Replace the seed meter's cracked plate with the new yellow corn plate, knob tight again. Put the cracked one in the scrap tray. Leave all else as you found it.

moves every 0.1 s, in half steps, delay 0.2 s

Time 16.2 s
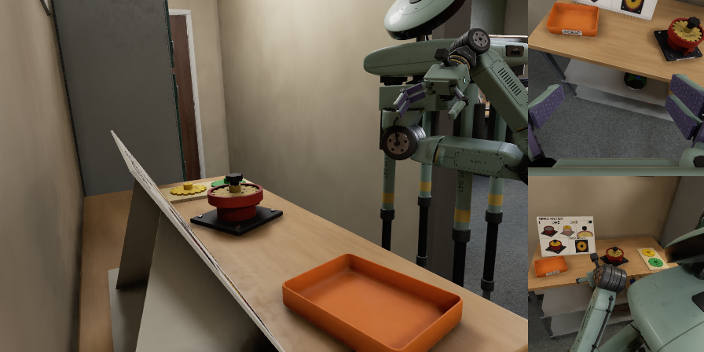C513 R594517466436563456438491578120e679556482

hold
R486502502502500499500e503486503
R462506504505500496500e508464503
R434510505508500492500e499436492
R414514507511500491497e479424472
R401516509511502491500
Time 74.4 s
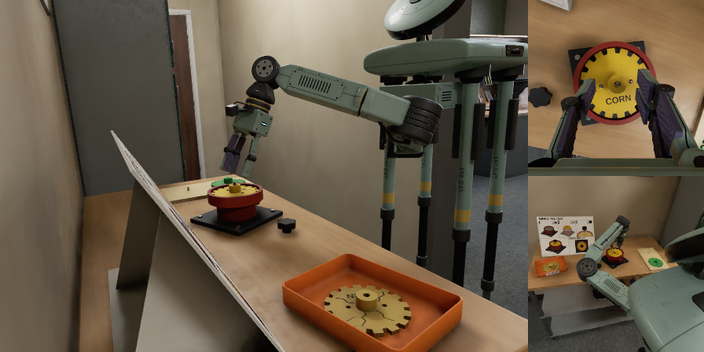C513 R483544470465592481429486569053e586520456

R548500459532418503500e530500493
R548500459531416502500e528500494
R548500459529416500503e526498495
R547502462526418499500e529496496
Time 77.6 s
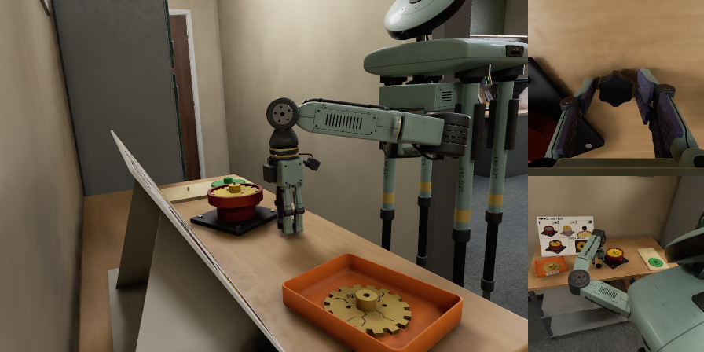C513 R511573447500600500538500407053e600528451

R500500500500500500460
R500500500500500500460
hold
hold
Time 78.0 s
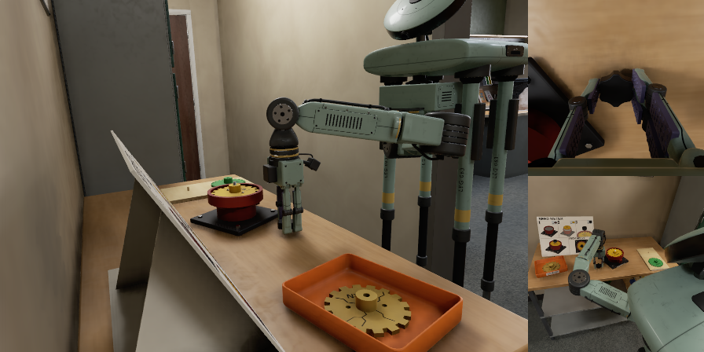C513 R511573447500600500538500407040e600528451

hold
hold
hold
R500476500500484500500e500478504
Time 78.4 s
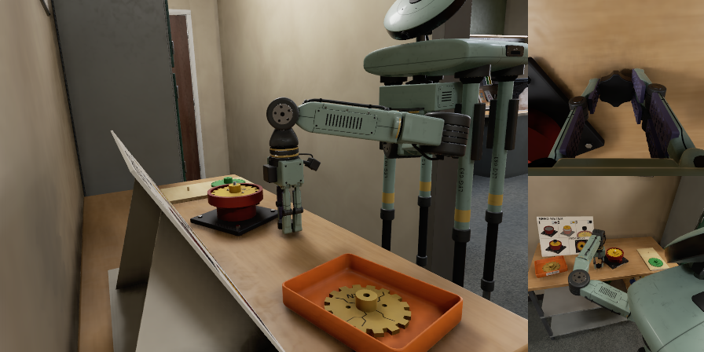C513 R511573447500600500538500407039e600528451

R500450500500464500500e497464508
R500426500500440500500e494452511
R500416500500422500500e489444516
R493410503500412500500e485442520
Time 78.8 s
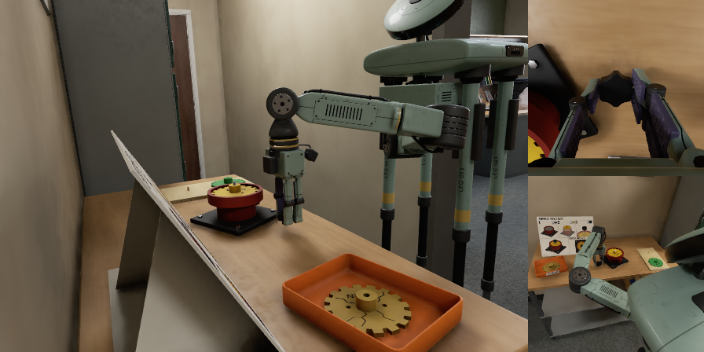C513 R511566447500600500553500415039e600524452

R487418510500410500500e479446522
R475434518500410500500e471450524
R463450530500410500500e459456525
R442470543500410500500e444466527
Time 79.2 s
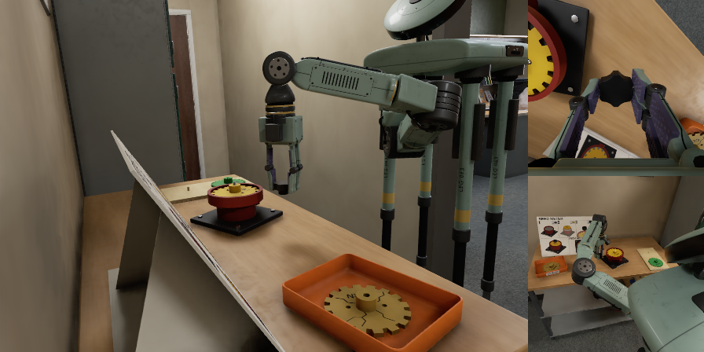C513 R509548449500600500594500465039e597513456

R426486555500410500500e433474532
R419498560500410500500e426480535
R420500562500412500500e427486537
R425504557498418501500e433490536
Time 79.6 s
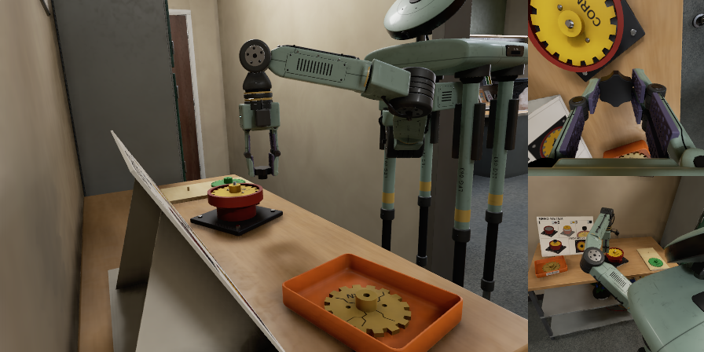C513 R496543458501600500596499529039e585505462

R436508548498432501500e445494533
R459516531499456503500
R479518516501478502500
R493514505501490502500
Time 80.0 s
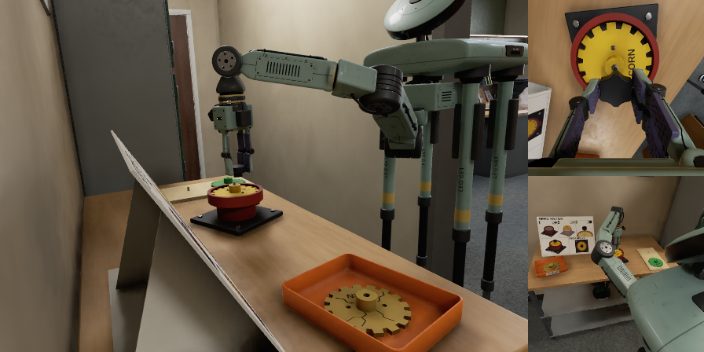C513 R482544470501600500567499575039e570503470

hold
hold
hold
R500504500
